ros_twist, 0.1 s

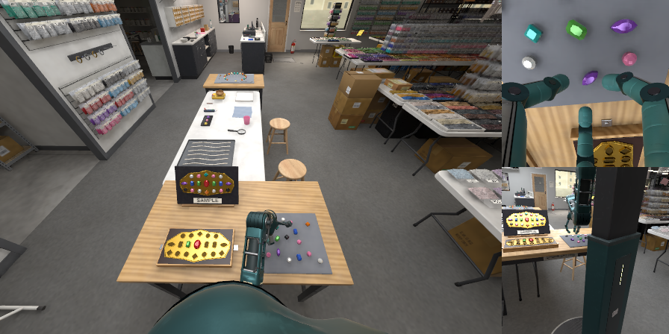R 392 -195 69, 0 1 -100, -56 83 0, 45, tips 0 -31 153, 27 16 152, -26 15 152. Base. Head -19 45. Camera 106 -27 833, 67 -24 -71, -33 -94 0

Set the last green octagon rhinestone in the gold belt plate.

twist: {linear: {x: -0.054, y: -0.191, z: -0.071}, angular: {x: 0.01, y: 0.05, z: -0.07}}
gripper: {position: 0.045}
thumb: {thumb_x: 0.000, thumb_y: 0.000, thumb_z: 0.000}
index: {index_x: 0.000, index_y: 0.000, index_z: 0.000}
middle: {middle_x: 0.000, middle_y: 0.000, middle_z: 0.000}
cmd_vel: {linear: {x: 0.000, y: 0.000}, angular: {z: 0.00}}
head: {pan: 0.00, tilt: 0.00}
